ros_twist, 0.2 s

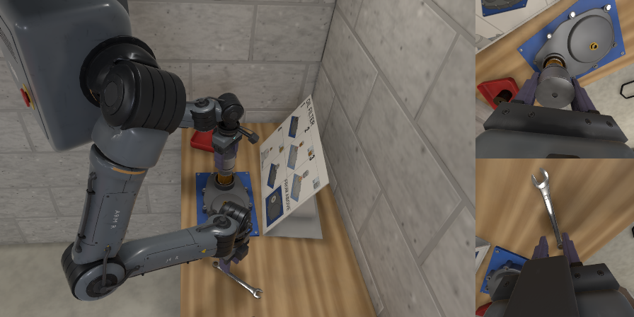R 232 -264 902, 0 0 -100, -97 -23 0, 30. L 407 11 994, 0 0 -100, -96 -28 0, 60. Base. Camera -156 -711 1879, 47 55 -69, 80 -59 7

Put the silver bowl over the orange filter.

right_twist: {linear: {x: 0.000, y: 0.000, z: 0.000}, angular: {x: 0.00, y: 0.00, z: 0.00}}
right_gripper: {position: 0.030}
left_twist: {linear: {x: 0.000, y: 0.001, z: -0.105}, angular: {x: 0.00, y: 0.00, z: 0.00}}
left_gripper: {position: 0.057}
cmd_vel: {linear: {x: 0.000, y: 0.000}, angular: {z: 0.00}}
